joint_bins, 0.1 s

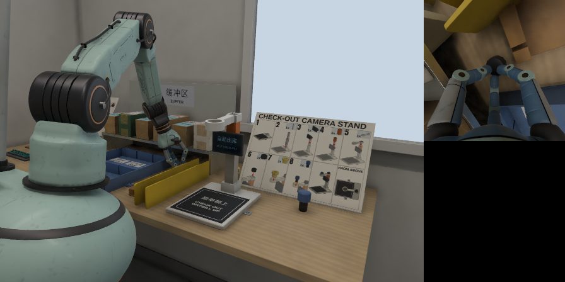R joints -24 48 89 -45 36 -61, 550 159 41, 27 -28 -92, -47 80 -38, 12, tips 0 -14 147, 12 7 147, -12 7 146. Torso joints 266. Base. Camera -420 -565 420, 84 49 -23, 51 -86 3

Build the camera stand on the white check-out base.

129 129 126 129 128 126 21 128 128 128 128 128 128 128 128 128 128 128 128 128
